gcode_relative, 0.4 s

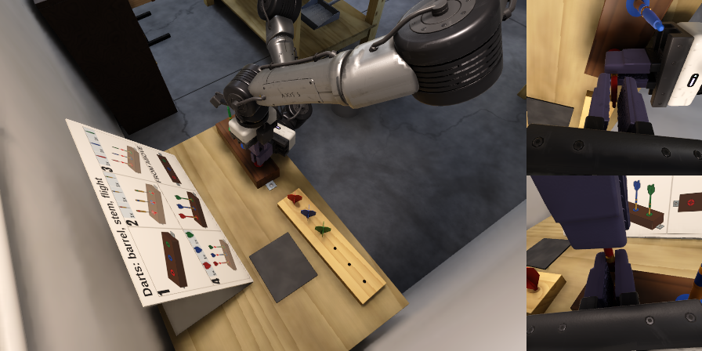R 517 191 69, 91 40 0, 40 -91 0, 7. L 518 192 121, 0 0 -100, -98 -22 0, 13. Camera 687 592 702, -21 -47 -86, -86 50 -6

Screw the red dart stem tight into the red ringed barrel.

T1 G91 G1 X0.0 Y0.0 Z0.0 A0.0 B0.0 C0.0 S0.3
T2 G91 G1 X-0.1 Y-0.2 Z-0.4 A0.1 B0.2 C51.6 S12.7
